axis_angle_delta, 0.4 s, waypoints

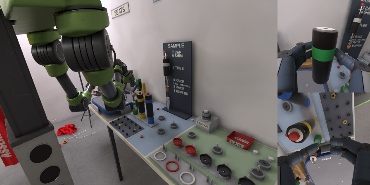R 530 187 236, 0 -1 -100, -95 32 0, 24, tips 0 -21 129, 12 20 130, -12 20 131. L 605 401 319, 93 -38 0, -38 -93 0, 41, tips 0 29 144, 12 -30 146, -12 -30 146. Base. Camera -128 -654 624, 62 71 -34, 72 -69 -12

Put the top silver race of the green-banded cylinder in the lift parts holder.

right position: 6.5 6.0 2.2; rotation: 0.62 0.00 -0.79 0.8; gripper: 2.4; thumb: 0.0 0.0 0.0; index: 0.0 0.0 0.0; middle: 0.0 0.1 0.0
left position: 0.0 0.0 0.1; rotation: 0.74 0.68 0.01 0.4; gripper: 2.7; thumb: 0.0 -3.7 -1.6; index: 0.0 3.5 -1.4; middle: 0.0 3.5 -1.4
base: 0.0 0.0 0.0
